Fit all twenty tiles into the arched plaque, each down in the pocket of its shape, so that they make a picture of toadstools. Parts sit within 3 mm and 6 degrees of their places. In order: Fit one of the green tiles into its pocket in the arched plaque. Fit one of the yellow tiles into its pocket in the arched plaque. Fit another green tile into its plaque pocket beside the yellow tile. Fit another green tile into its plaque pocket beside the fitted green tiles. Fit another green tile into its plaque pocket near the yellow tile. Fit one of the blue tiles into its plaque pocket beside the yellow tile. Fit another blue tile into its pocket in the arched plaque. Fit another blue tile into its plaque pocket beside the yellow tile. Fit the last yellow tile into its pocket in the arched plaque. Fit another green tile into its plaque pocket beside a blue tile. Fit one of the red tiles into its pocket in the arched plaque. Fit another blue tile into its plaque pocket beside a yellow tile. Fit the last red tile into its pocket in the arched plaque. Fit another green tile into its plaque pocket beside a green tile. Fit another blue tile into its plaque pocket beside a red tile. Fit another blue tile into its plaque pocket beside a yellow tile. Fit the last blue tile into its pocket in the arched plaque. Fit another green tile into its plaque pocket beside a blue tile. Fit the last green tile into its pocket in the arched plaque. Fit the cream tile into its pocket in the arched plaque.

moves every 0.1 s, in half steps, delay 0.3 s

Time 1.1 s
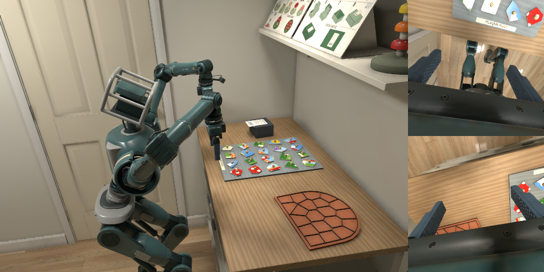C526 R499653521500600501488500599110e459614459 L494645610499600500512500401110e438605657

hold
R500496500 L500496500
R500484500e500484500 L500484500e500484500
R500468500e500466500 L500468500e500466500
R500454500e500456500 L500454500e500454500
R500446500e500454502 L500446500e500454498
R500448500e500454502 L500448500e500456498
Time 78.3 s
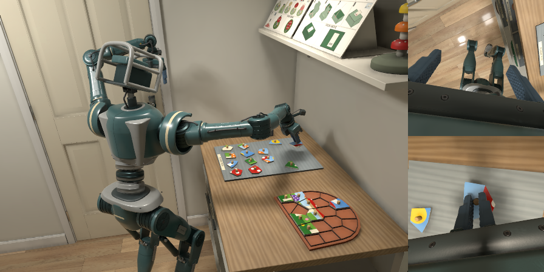C526 R605689600543588520543500409011e544632522 L427617657500600499586500449110e355578641

R493502390498514500500
R493504390498514500500
R493506388500514500500e454540433
R493506388500514500500
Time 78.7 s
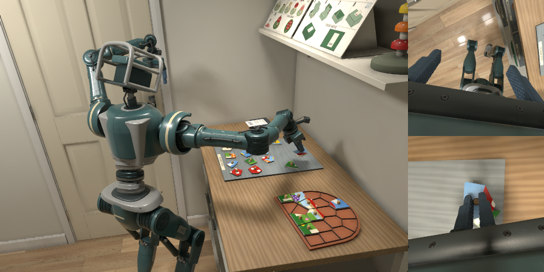C526 R603689574545588515531501405011e538637502 L427617657500600499586500449110e355578641

R491508390500514502500
R491508388498514502500
R491510390500514500500e446530452
R493512392500514500500e447530458
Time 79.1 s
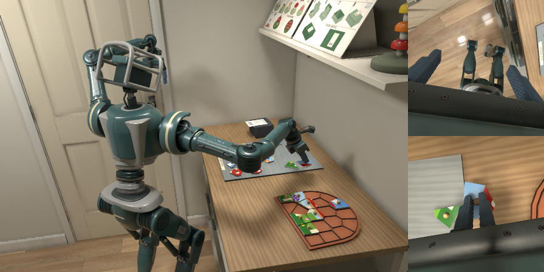C526 R601690551546588511522501402011e528645487 L427617657500600499586500449110e355578641

R495516402500514500500e452524465
R494518416498514500500e461518474
R495518442498510500500
R498514466500506500500
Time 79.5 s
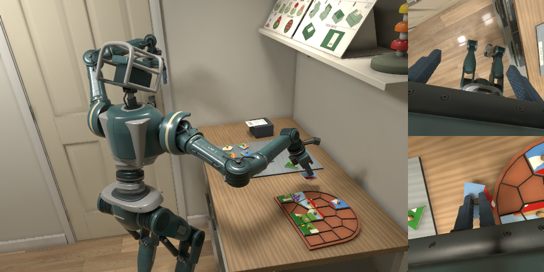C526 R600692527546588506512501401011e516651477 L427617657500600499586500449110e355578641

R498506484
R499502494
hold
hold
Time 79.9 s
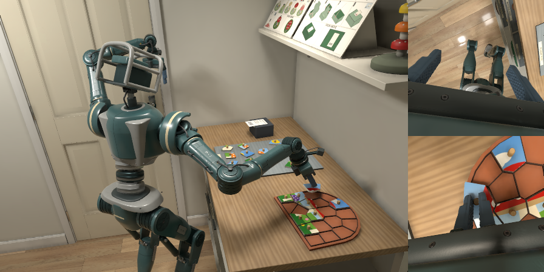C526 R599695514547588502504500400011e510654473 L427617657500600499586500449110e355578641

hold
hold
R498500502
hold
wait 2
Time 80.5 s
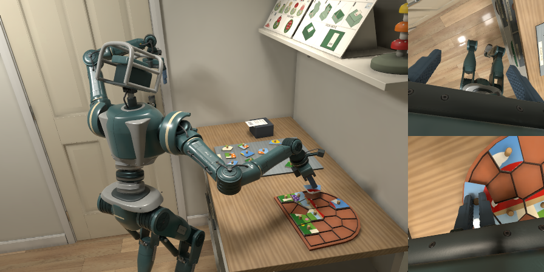C526 R599696514547588502504500400011e510654472 L427617657500600499586500449110e355578641

R500520500
R500536500
R500538500
R500526500
R500520500
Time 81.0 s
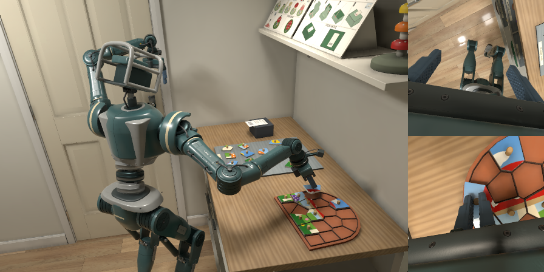C526 R599697514547588502504500400011e510654472 L427617657500600499586500449110e355578641

R500516500e500506502
Re500506502
hold
hold
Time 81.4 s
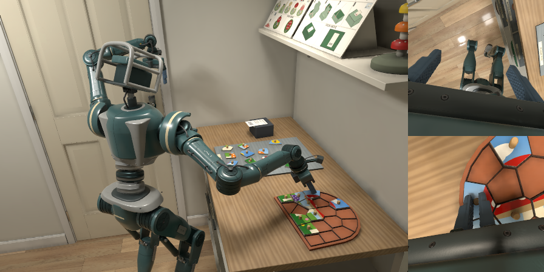C526 R599703514547588502504500400011e510654472 L427617657500600499586500449110e355578641

R500506500500500500514
hold
hold
hold
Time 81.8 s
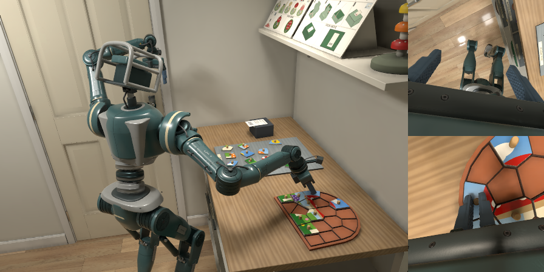C526 R599704514547588502504500400011e509655472 L427617657500600499586500449110e355578641

hold
R500498500
hold
hold
hold
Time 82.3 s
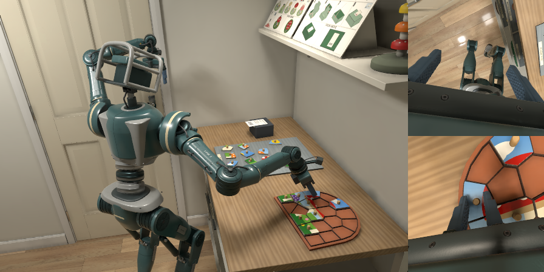C526 R599704514547588502504500400025e509655472 L427617657500600499586500449110e355578641

R500488502
R499472508
R496458531500502502500
R492452553500506504500e530490519
R489456580498508504500e544486529
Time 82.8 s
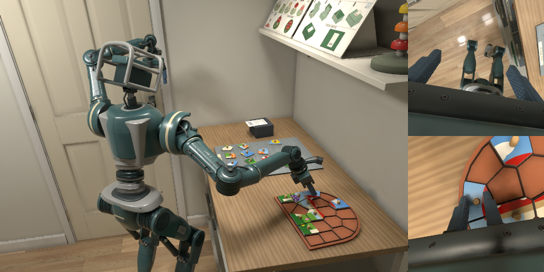C526 R599703514547588502504500400025e509655472 L427617657500600499586500449110e355578641

R487464596498508502500
R486476606500508502500
R484484607500510504500
R484490607500510504500
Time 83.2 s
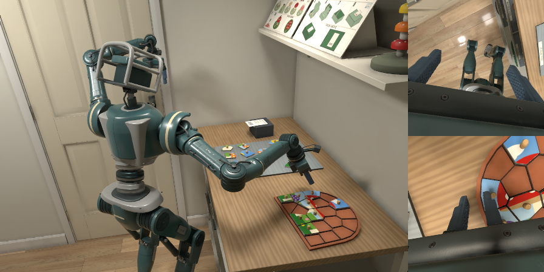C526 R598695522546589501501500400025e515652476 L427617657500600499586500449110e355578641

R484494609500508504500
R486498608500508504500
R486500608500508504500
R484500609500508504500
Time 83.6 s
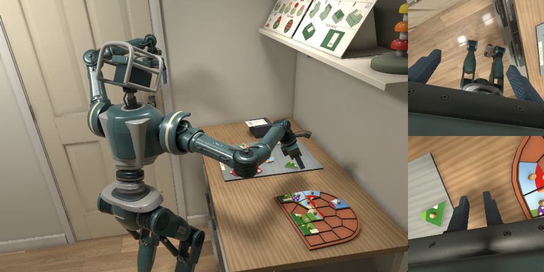C526 R594690546544590497494500400025e527645486 L427617657500600499586500449110e355578641

R484500609502508504500
R484502609502508502500e534462601
R484504609500508502500e526462604
R486502608500508502500e519468609
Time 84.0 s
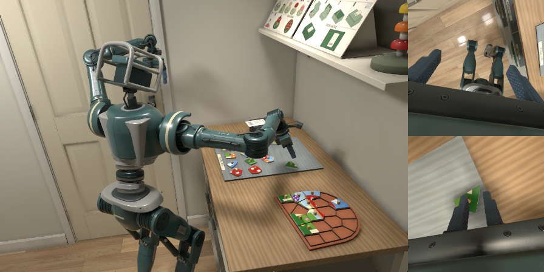C526 R591690569541591494488499401025e538637504 L427617657500600499586500449110e355578641

R486504608502508504500
R486506608502508504500
R484506609502508504500
R484508609500510502500
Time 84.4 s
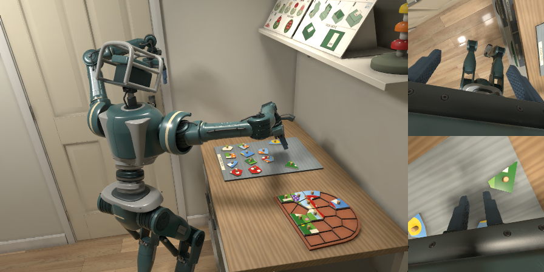C526 R587690592538592492482499402025e544629526 L427617657500600499586500449110e355578641

R484510607500508502500
R487512596502508502500
R489514582502508502500
R493512557502506502500
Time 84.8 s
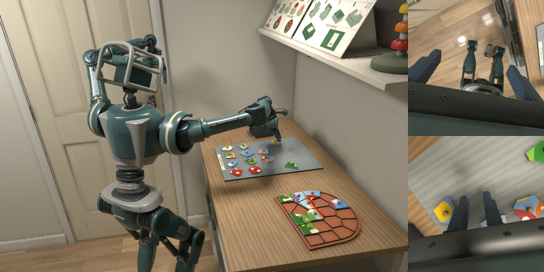C526 R584692615535593491475500403025e543628549 L427617657500600499586500449110e355578641

R494510535
R500504514
R500502504500500500500
hold
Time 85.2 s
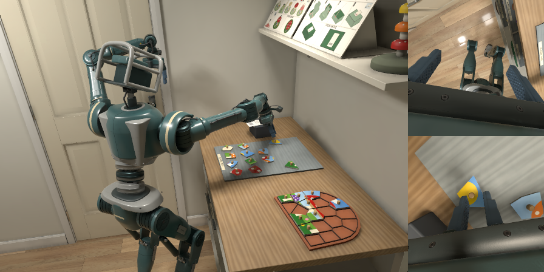C526 R581695632533594489470500405025e537632569 L427617657500600499586500449110e355578641

hold
R506518497
R512534497
R512538497
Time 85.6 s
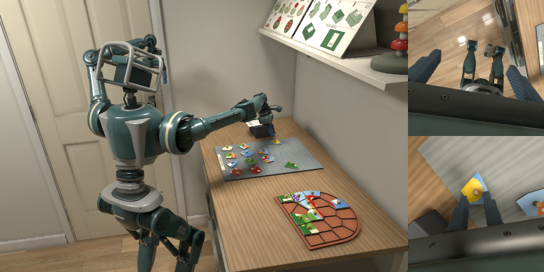C526 R581695634533594489469500405025e536632571 L427617657500600499586500449110e355578641

R510530497
R508520497
R506512499
hold
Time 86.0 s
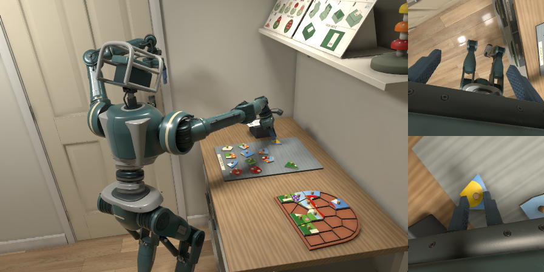C526 R583701634532594489469500405025e536635572 L427617657500600499586500449110e355578641

hold
R500500500500500500475
hold
hold
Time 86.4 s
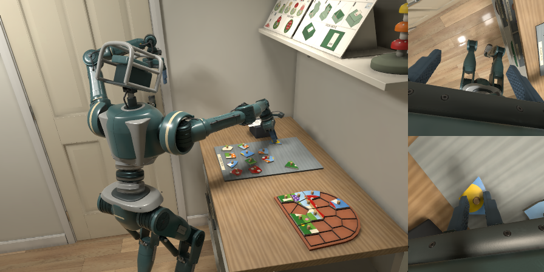C526 R584704633533594489469500405025e536637572 L427617657500600499586500449110e355578641

hold
hold
hold
R500490500
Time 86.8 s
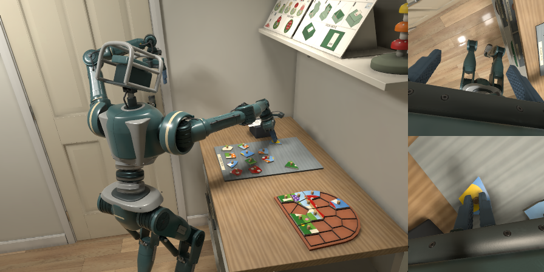C526 R584704633533594489469500405011e536637572 L427617657500600499586500449110e355578641

R500476500
R500456500
R500442500
R500450500
R500468500
